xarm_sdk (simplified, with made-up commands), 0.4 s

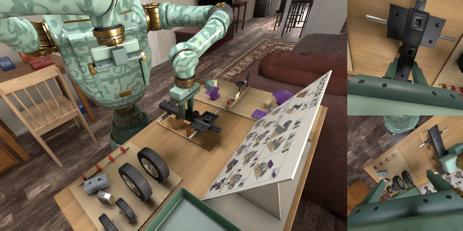R 473 -46 278, 0 0 -100, 0 100 0, 110. L 474 144 101, 0 0 -100, 33 -94 0, 36. Base. Camera 917 -126 498, -71 34 -61, 50 86 -9
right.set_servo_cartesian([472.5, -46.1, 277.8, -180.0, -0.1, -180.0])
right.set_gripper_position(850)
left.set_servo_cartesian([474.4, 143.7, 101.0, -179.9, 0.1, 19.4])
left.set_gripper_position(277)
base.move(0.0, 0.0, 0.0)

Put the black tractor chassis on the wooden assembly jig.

right.set_servo_cartesian([472.0, -46.3, 278.0, -180.0, -0.1, -180.0])
left.set_servo_cartesian([474.1, 143.4, 97.4, -179.9, 0.0, 19.4])
left.set_gripper_position(8)
base.move(0.0, 0.1, 0.0)
